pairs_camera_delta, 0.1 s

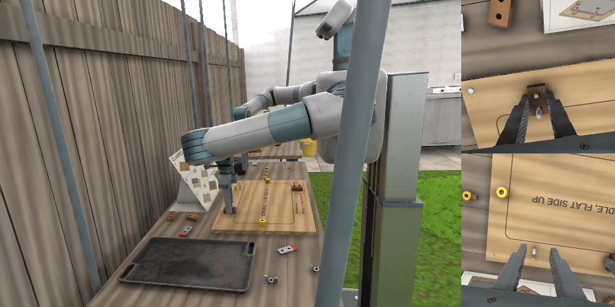R 74 62 1393, 8 96 26, -17 27 -95, 42. L -4 240 1212, 9 96 26, 18 -27 95, 31. Base. Camera 1372, -8 -96 -27

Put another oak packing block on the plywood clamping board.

R: position x=+0 y=+0 z=+0 | L: position x=+1 y=+0 z=-2 rotation rx=-0.1 ry=-0.5 rz=-0.2 grip=-8 | base forward=+0 left=+0 turn_left=+0.0
